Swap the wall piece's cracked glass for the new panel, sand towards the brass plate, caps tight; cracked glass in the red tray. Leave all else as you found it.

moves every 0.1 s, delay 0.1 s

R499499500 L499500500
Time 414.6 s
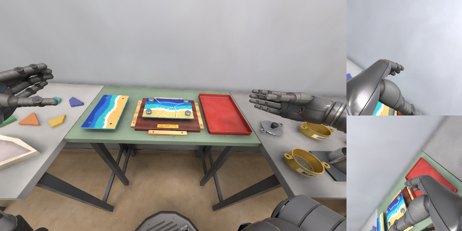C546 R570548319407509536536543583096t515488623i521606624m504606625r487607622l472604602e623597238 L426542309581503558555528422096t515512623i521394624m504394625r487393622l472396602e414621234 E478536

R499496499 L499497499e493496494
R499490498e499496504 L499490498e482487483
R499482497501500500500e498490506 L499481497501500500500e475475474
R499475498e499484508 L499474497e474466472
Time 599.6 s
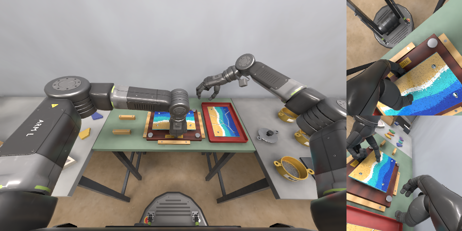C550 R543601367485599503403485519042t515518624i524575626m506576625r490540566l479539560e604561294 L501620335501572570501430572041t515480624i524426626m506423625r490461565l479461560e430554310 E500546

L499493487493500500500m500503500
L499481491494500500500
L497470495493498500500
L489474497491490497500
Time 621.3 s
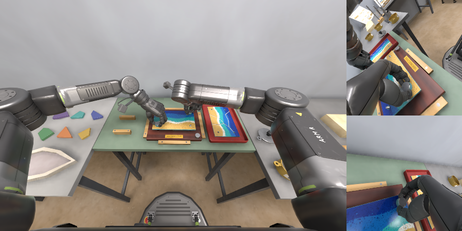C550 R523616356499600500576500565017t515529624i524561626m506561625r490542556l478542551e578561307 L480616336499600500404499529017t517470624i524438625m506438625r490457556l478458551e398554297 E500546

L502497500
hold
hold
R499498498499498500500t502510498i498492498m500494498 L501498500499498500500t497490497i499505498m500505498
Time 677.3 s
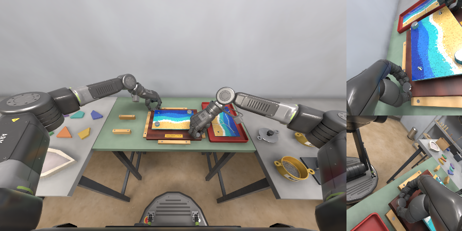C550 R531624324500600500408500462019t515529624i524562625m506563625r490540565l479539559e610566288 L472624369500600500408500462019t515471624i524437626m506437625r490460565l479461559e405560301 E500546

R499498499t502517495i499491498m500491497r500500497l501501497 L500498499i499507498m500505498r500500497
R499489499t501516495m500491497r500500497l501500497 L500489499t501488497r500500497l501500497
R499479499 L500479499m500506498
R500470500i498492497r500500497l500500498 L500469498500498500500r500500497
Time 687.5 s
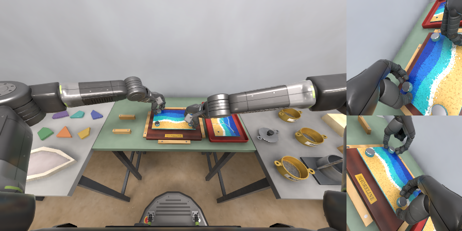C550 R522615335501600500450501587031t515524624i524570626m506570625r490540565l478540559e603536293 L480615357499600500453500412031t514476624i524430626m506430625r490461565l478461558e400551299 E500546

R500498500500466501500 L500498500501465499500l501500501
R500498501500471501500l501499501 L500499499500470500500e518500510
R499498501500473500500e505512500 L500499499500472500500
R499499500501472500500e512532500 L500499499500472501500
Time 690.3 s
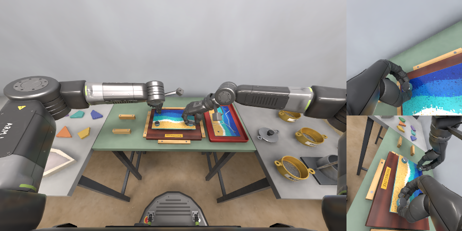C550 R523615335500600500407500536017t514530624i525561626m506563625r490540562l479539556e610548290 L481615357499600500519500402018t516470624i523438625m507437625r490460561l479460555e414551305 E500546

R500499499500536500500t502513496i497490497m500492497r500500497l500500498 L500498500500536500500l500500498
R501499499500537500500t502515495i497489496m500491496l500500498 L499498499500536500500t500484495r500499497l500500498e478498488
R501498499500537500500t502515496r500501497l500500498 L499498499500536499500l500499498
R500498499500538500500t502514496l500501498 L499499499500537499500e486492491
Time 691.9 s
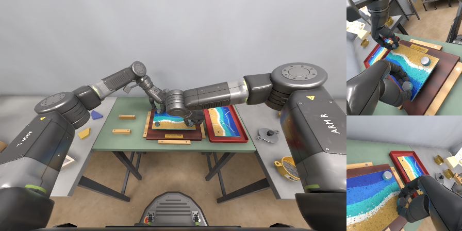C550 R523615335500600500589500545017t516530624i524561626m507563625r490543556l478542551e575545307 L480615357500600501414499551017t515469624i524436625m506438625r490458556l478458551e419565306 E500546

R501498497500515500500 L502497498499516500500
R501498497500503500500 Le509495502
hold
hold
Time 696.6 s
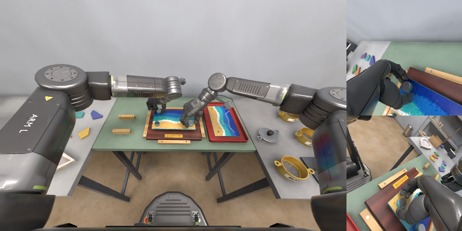C550 R522615335499600500406500466031t515524624i524570625m506570625r490540566l479539559e601554296 L481615357500600500580500440031t515476624i524430625m507430625r490460566l479461560e431546310 E500546

Rt500504500i500495500 Lm500504500
Rt500504500i500495500m500496500 L499499499500501500500t500497500i500504500m500504500
R500499499500502500500t500504500i500495500 L499499499500502500500t500497500m500504500
R500499499500504500500t500499500i500495500m500496501 L499499499500504500500t500497500i500504500m500499500
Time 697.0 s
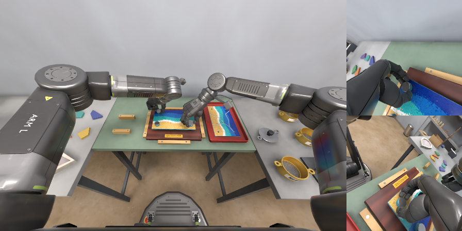C550 R522615335500600500406500466021t515528624i524564625m506565625r490540566l479539559e601554297 L481615357500600500579500439022t515472624i524435625m507435625r490460566l479461560e431546310 E500546

R500499499500510500500i499500500m500496501 L499499499500510500500t500501500i500504500
R499499499501518500500t501504499i499498499m500499499 L499499499500518500500t500499500i500499500m500501500
R500499499501530499500t501512497i499495498m500497497r500501498l500500498 L499499499500530500500t500493498i499502499m499505499r500500499l500500499e477491494
R500499499501541499500t502518495i499491497m500494496r500500497e518477485 L499499499500540500500t501487496i499504498m499507498r500500497l500500497
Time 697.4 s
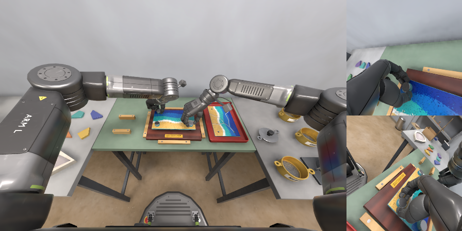C550 R522615335500600500401500483020t515528624i523563625m506563625r490540566l479539559e603553295 L480615357500600500567500426022t515472624i524437625m507435625r490460566l479461560e428546309 E500546

R500498499500542500500m500492497l501500497e512469488 L499498498500542500500t500489497
R499498499500537501500i498491497r500500497 L499498499500537500500t500489497m500505498r500500497
R499498499500533500500r500500497l501501498 L499498500500533499500t499488497i499505499m500506498r500500497l501499498
R500498499500532500500t502510498i499493498m500494498l500500498e499481497 L499498500500532499500t499486496i499507498m500507497l501499498
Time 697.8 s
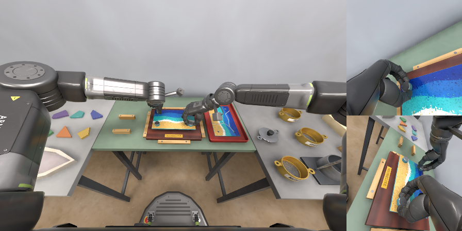C550 R523615335501600500406501535017t515531624i524562625m506564625r490540562l479539556e608543290 L481615357499600499521500402018t516470624i524437625m506437625r490460563l479461557e416543306 E500546

R499498498500533500500t502509498r500500497l500500498e502501498 L499498499501533499500t499485495r500500497l501499498e475498488
R499499498500534500500l500500498e506521499 L499498499501533500500t499484495i499507498m500508497r500500497l500500498
R500499499501535500500t502512497i498492498r500501497l500501498e503528502 L499498500500534500500l500500498
R500499499501535500500t503514496m499492497l500501498 L499498500500534500500r500499497l500500498e485494491
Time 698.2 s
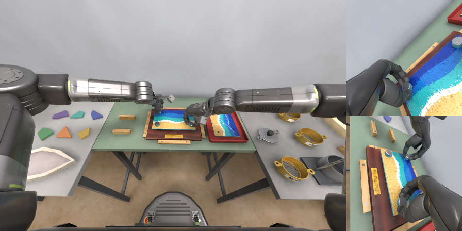C550 R522616335501600500430501572018t514530624i524562625m506564625r490540559l479540554e609542289 L481616357499600500476500403017t516469624i524438625m506437625r490460559l479460554e407543302 E500546

R500498499501535500500t503515495i498491497l500501498 L499498500500534499500
R500498499500535500500t503514496r499501498 L499499500500534499500t498484495l500499498
R500499499500534500500t502509498i499493498m500495498l500501499 L499498500500534499500
R500498499500534500500 L500498501500534499500r500499499
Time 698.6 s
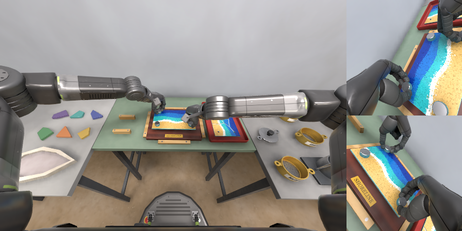C550 R523615335500600500470500596017t515531624i524563626m505563625r490541557l478541551e606549293 L481615357499600500435499424017t516469624i524438625m506437625r490459557l478459552e402541299 E500546

R500498499500534500500r500502499e474501517 L500498501500533499500e494532500
R500499499500534499500t502511497i498492497 L500498501500534499500e499543502
R500499499500539499500 L500498501500540500500r499498499e508550505
R500499499500545499500t502510497 L500498500500546500500
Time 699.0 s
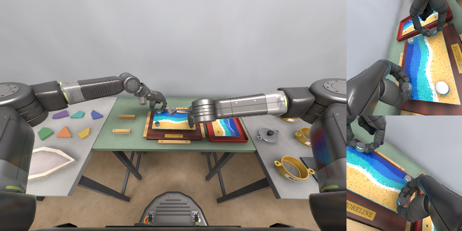C550 R523616335500600500516500599018t515531624i524563626m506563625r490543556l478542551e597550299 L481616357499600500408499460017t516470624i524438625m506438625r490458556l478459551e401552299 E500546

R500499499500551500500e457503519 L500499500500551499500
R500499499500554500500t502512496i499491497m500495498e451484517 L500498500499554499500
R501498499500556499500t502514496i499490497m500494498e449468513 L500498500499556500500
R501498499500556499500t502515496e451471509 L501498500499557500500
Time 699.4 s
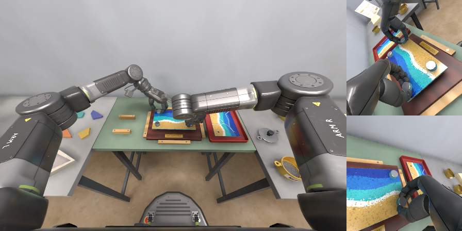C550 R522616335499600500575501566017t515531624i524563625m506563625r490543556l478542551e581549306 L480615357499600500404499527017t516469624i524438625m506437625r490457556l478459551e411563304 E500546

R501497499501542499500i498490497 L501498500500543499500
R501498499501521500500t502515495 L502498499500521500500t497486496
Rt502514496
R501498498500500500500t502510497i498492498m500497499
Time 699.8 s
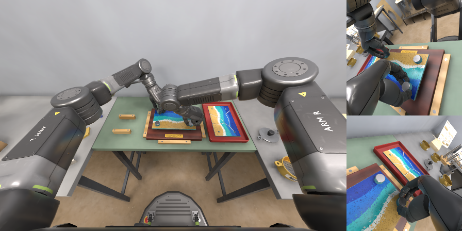C550 R523615335500600500597500524017t515531624i524562625m506563625r490543556l478542551e568542308 L480615357500600500427500568017t516469624i524437625m506437625r490457556l478459551e429562309 E500546

hold
R501498499t501507498i499495498m500498499 Lt498490497i499505499m500505498
R501498499500498500500t500502500i500498500m500499500 L501498499500498500500t500498500i500501500m500501500
R501499499500494500500t499500500i500501500m500501500 L502498499500494500500t500501500i500499500m500499500
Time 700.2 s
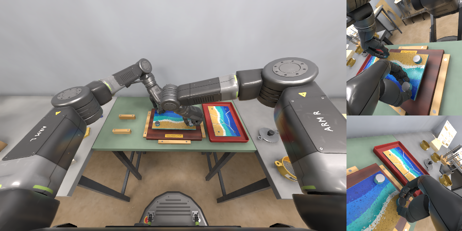C550 R523615335500600500597500525018t515530624i524563626m506563625r490543556l478542551e568542308 L480615357500600500427499568018t516469624i524437625m506437625r490457556l478459551e430562309 E500546

R501499499500488500500t500499500i500501500m500501500e504494498 L502499499500487500500t500502500i500499500m500499500e487499497
R501499499500478500500t500499500i500502500m500502500 L501499499500478500500t500502500i500498500m500498500
R500499499500463500500t500498500i500503500m500503500 L500499499500463500500t500502500i500497500m500497500
R500500499500451500500t500496500i500506500m500505500r500499502l500499501e528487491 L500499499500451500500t500504500i500495500m500495500r500501502l500501502e448499482
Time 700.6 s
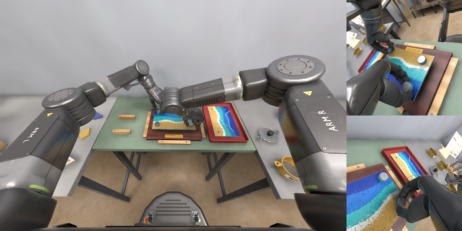C550 R523615335500600500589500545022t515528625i524565626m506565625r490543556l478542551e570541308 L481616357499600501414499551023t516472624i524435625m506435625r490457556l478459551e424562308 E500546

R501499498500446500500t500495500r500497503l500499503 L500498499500446499500t499504500r501504503l501503503
R501498498500448500500t500497500r500498506l500499503 L501498498500447499500r500501505l501502505e458485481
R501498499500453501500i499501500r500499504l501498506 L501498498500452499500r500501503
R501499499500458501500m501501500r500500503l500500503e535494484 L501498498501457499500r500499505l500500503e479474489
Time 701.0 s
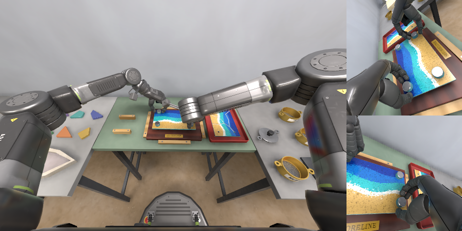C550 R523615335501600500539500592031t515523625i524570626m506569625r490540560l478541554e583536304 L481615357499600500401499483031t515476624i524431625m506430625r490459560l479461555e406560301 E500546

R501499500500461501500r500500502l500500503 L501499499501461499500
R500499499500463500500r500500502l500500502 L501499499501463499500r500499503l500500502e495472496
R500499499500464500500r500500502l501499503 L501499499500464499500r500500502e503472500
R500499500500464501500r500500502 L501499498500464500500l501500502
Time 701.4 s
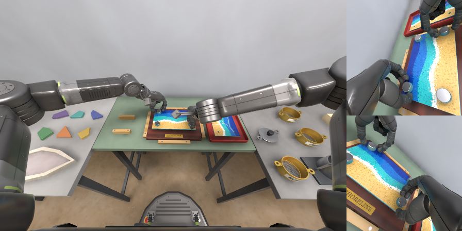C550 R523615335501600500486500599032t515523625i523570626m507570625r490541563l478540558e596534297 L480616357499600500424500435031t515476624i524430625m506430625r490459564l478461558e400550298 E500546

R501499500500462501500r500500502e519495485 L500499498499462500500
R501499499499459501500r500500502 L500499500500458500500r500501501
R501498499499461500500e498475492 L500498501501460500500l500500501
R500498500500468501500 L500498500501466500500r500501501
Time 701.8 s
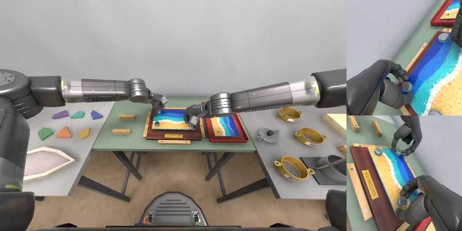C550 R522616335501600499438501578032t515523625i523570626m507570625r490540565l479539560e603532292 L480616357500600500466500406031t515476624i524430625m506430625r490459565l479461559e403544300 E500546

R500497501501474501500e492485499 L500498499500473500500
R499499501501477501500e504507500 L500499499500476500500
R499499500500476500500e515528500 L500499499500476500500
R500500499500473500500e521548500 L500499499500473500500
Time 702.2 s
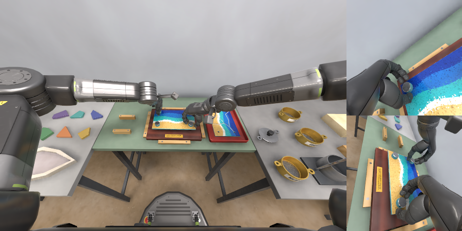C550 R523616335500600500414500551032t515523625i523570626m507570625r490540566l479539560e602527291 L481615357500600500503500400031t515476624i524430625m506430625r490460566l479461560e410545303 E500546

R500499498500467500500e516558502 L501500499500468500500
R500499499500463500500e508555504 L500499499500464501500
R500498499500457500500 L500498499500458501500
R500499499500451500500 L499499499500451500500
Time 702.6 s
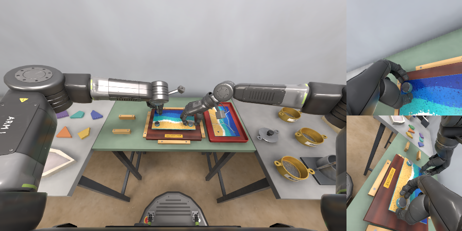C550 R522615335501600500400501510032t515523625i523570626m507570625r490540566l479539560e607546291 L480615357500600500546500411031t515476624i524430625m506430625r490460566l479461560e418545307 E500546

R498499499500458501500 L500500499500459500500
R498499499500477501500 L500500499500478500500
L499499498
hold
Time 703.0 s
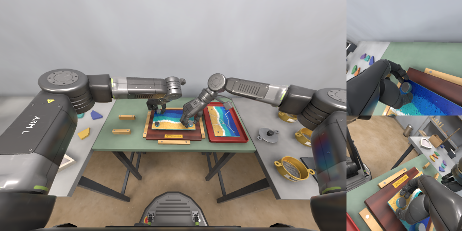C550 R522616335500600500406500465032t515523625i523570626m507570625r490540566l479539560e601555296 L481616357500600500580500440031t515476624i524430625m506430625r490460566l479461560e431549309 E500546

hold
hold
hold
R500500500 L499500500
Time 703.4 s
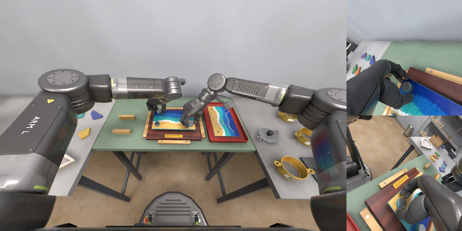C550 R522616335500600500406500465032t515523625i523570626m507570625r490540566l479539560e601555297 L480615357500600500580500440031t515476624i524430625m506430625r490460566l479461560e431549310 E500546

L499499500
L499499500
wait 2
Rt500501500i500498500 Lt500499500i500501500
Rt500506500i500494500m500495500 Lt500495500i500505500m500505500
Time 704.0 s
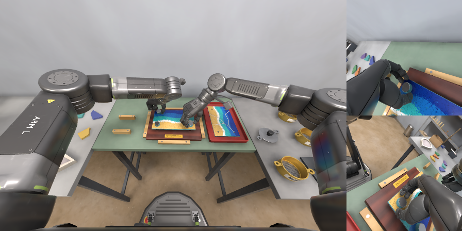C550 R523616335500600500406500465032t515523625i523570626m507570625r490540566l479539560e601555297 L480616358500600500580500440031t515476624i524430625m506430625r490460566l479461560e431549310 E500546

Ri500494500
R499499500500501500500t500505500i500494500m500495500 Lt500495500i500505500m500505500
Rt500505500i500493500m500495500 L499499499500501500500t500498500i500505500m500505500
R499499499500502500500t500500499i500496500m500495500 L499499499500502500500t500501500i500505500m500505500e501495500
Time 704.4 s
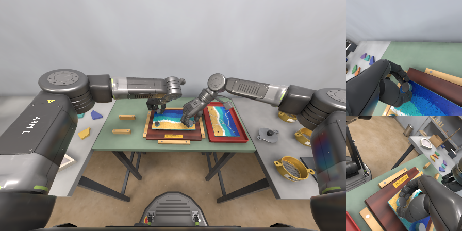C550 R523616335500600500406500466021t515529625i524564626m507565625r490540566l479539560e601555297 L480616357500600500580500440022t515472625i524436625m506435625r490460566l479461560e431549310 E500546

R499499499500503499500t500501500i500497499m500499500 L499499499500504500500t500501500i500506500m501500500e500495500
R500499499500510499500t500508498i499495498m499498499r500500499l500500499e505494497 L500499499500510500500t500498500i500502500m500501500
R500499499500518500500t501515496i499493497m499495497r500500497l500500497 L500499499500518500500t500491498i499503498m500504498r500500499l500500499
R500498499500531500500t502519494i498491497m499493497l501500497 L499499499500530500500t501485496i498506497m499507497r500500497l501500497
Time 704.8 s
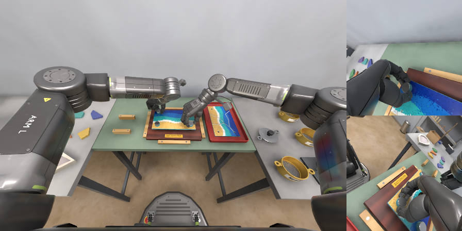C550 R523616335501600500403501474019t515529625i524562626m506563626r490540565l479539559e602554296 L481616357500600500574500432020t515473625i524439626m506437626r490460566l479461560e430547309 E500546

R500498499501541500500r500500497e518477485 L499498499500540500500
R499498499501542500500i498490497m500492497r500500497l501501497 L499498499500542500500r500500497
R499498499501537500500i498489497e504468492 L499497499500537500500t500486496i499507498m500507497r500500497l501500497e469495489
R499498500500533500500r500500497 L498498499500533499500t500485496i499508498m500508497
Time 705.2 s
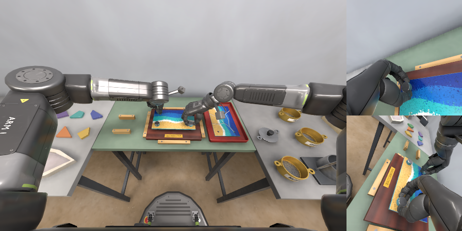C550 R523616335501600500403501524016t514531624i524562626m506563625r490540561l479540556e608546291 L481616357499600500532500405017t516470624i524439625m506438625r490460563l479461557e418546307 E500546

R499498499500531500500t502511497i498492497m500495498r500500497l500500498e497477498 L498498500501531499500t499483495i499509497m500509497r500500497
R499499499500531500500l500500498e501497499 L498498500501531499500r500500497l500500498
R499499498500532500500r500501497l500500498e505516500 L499497500500532500500l500500498e486500493
R500499499500534500500t503513497i499492498l500501498e505528501 L499497500500533500500r500499497
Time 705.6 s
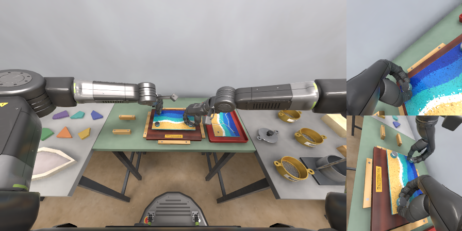C550 R522616335501600500422501562017t514530624i524562625m506562625r490540558l479540553e608539290 L481616357500600500489500401016t516471624i524440625m506439625r491460559l479461554e409546303 E500546

R500498499500535500500t503515496i499491498m500494498 L498497500500534499500l500499499e485494491
R500498500501535500500t504516495i498490497m500493497r499501499 L498497499500535499500
R499498500501535500500t503514496i498490497m500494498l500501499 L498498500500535499500e491495494
R499498500500536500500t503512497i498492497m500495498r499501499 L498498500500535499500i498508498r499499499l500499499
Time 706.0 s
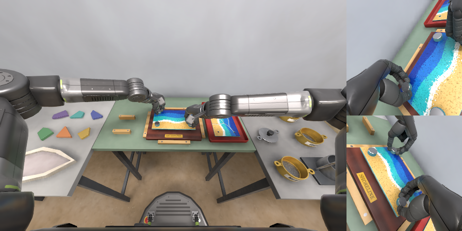C550 R523616335500600500458500591016t515531624i524562626m506562625r490542557l479541551e607547291 L481616357499600499446499416016t516470624i524440625m506438626r491459557l479460552e402544299 E500546

R499498499500536499500t502513496r500502499 L499497501501534499500
R499498499500535499500t502515496i498491497m500495498 L499497501501534499500e496526500
R499498499500535499500t503517495i498490497m500494498r500501500 L499497501500535500500t499483495r500498499l500499499e500539502
R500498500500540500500 L499497501500540500500e508548505
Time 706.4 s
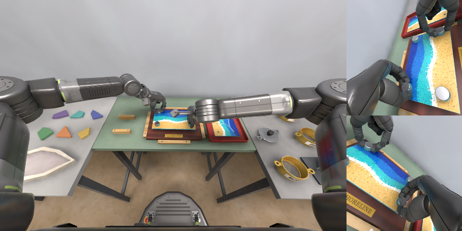C550 R523616335500600500504500600017t514530624i524562626m506562625r490543556l478542551e599549298 L481616357499600500414500449017t516470624i524440626m506438626r490459556l478459551e400548299 E500546

R500498500500545500500i498489497m500493497 L499498501500545500500e521545510
R500498500500551499500e456504519 L499498501499551499500
R500498499500555499500e452488517 L499498501499555499500
R500499499500556499500e450472513 L500498501500557499500
